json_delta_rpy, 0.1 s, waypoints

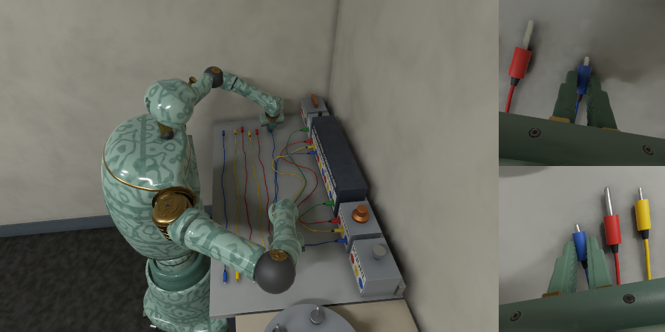R 396 -312 20, -4 -39 -92, -99 10 0, 12. L 551 443 19, 2 39 -92, 100 -5 0, 12. Base. Camera 216 -813 989, 12 72 -68, 97 -23 -7

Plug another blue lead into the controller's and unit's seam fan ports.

{"right": {"position": {"x": 21.1, "y": 46.4, "z": 40.0}, "rotation": {"roll": 0.0, "pitch": 0.1, "yaw": 10.7}, "grip": 0.00}, "left": {"position": {"x": 9.7, "y": -2.3, "z": 30.0}, "rotation": {"roll": -0.1, "pitch": -0.1, "yaw": -13.9}, "grip": 0.00}, "base": {"forward": 0.6, "left": -0.1, "turn_left": 0.0}}
